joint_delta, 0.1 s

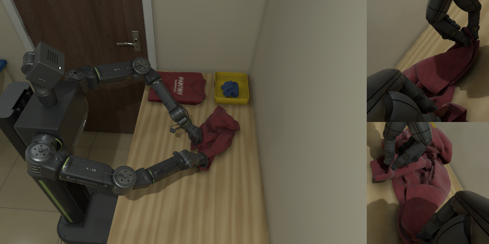R joints 69 8 -86 47 80 -36 -11, 659 30 43, 5 5 -100, 68 73 7, 0, tips 13 24 104, 17 36 103, 4 36 104, -11 38 102, -23 39 92. L joints 84 36 -115 80 54 -26 50, 632 159 43, 7 -3 -100, -92 38 -8, 0, tips 13 -32 105, 18 -43 106, 2 -43 105, -11 -40 103, -23 -40 92. Torso joints 736. Base. Camera 627 -743 1265, -4 65 -76, 100 7 1

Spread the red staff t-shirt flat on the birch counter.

R527543496580480475558500t505539478i497480487m501491494r500501500l500501500 L539529497539537486475500t506457471i496526485m502512493r501502500l500500500 B500500500
